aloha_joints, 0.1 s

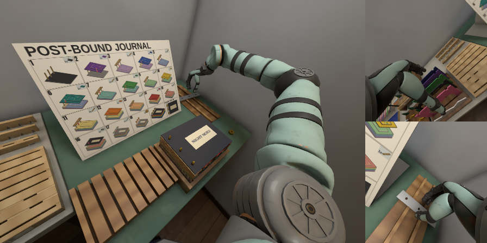R joints 113 100 -107 73 -81 63 161, 572 -553 78, -16 10 -98, 98 -10 -17, 27, tips 13 20 105, 17 59 106, 3 59 105. L joints 91 105 -31 134 131 -105 92, 431 270 233, 0 0 -100, -100 0 0, 81, tips 13 10 103, 18 -89 104, 3 -90 105. Torso joints 111. Base. Head -44 32. Camera 222 -63 412, 41 -59 -69, -66 -72 22
[1.593, 1.838, -0.543, 2.334, 2.292, -1.831, 1.611, 1.00, 0.013, 0.010, 0.103, 0.018, -0.089, 0.104, 0.003, -0.090, 0.105, 1.970, 1.742, -1.865, 1.275, -1.409, 1.098, 2.808, 0.33, 0.013, 0.020, 0.105, 0.017, 0.059, 0.106, 0.003, 0.059, 0.105, 0.111, 0.000, 0.000, 0.000, -0.772, 0.550]

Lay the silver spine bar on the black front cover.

[1.593, 1.838, -0.543, 2.334, 2.292, -1.831, 1.611, 1.00, 0.013, 0.010, 0.103, 0.018, -0.089, 0.104, 0.003, -0.090, 0.105, 1.892, 1.781, -1.845, 1.324, -1.310, 0.857, 2.827, 0.33, 0.013, 0.019, 0.105, 0.017, 0.059, 0.106, 0.003, 0.059, 0.105, 0.111, 0.000, 0.000, 0.000, -0.772, 0.550]
